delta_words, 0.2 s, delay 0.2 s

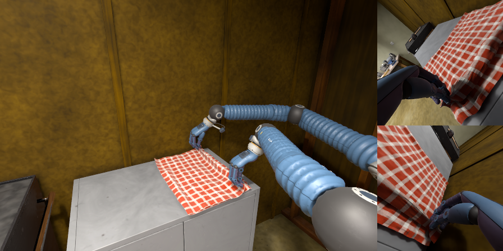R 47 508 1062, -7 97 22, -95 0 -30, 0, tips 14 30 144, 23 43 143, 5 45 143, -11 42 138. L 207 510 716, 2 100 -1, 97 -1 23, 0, tips 14 -31 144, 23 -44 143, 6 -44 142, -11 -42 137. Camera 1455, 0 33 94, 100 1 0

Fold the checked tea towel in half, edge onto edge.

R left 2 down 6t501515499i498492496m500494497r500501500 L left 2 down 7 near 2t502486499i498507497m499504498r500500500
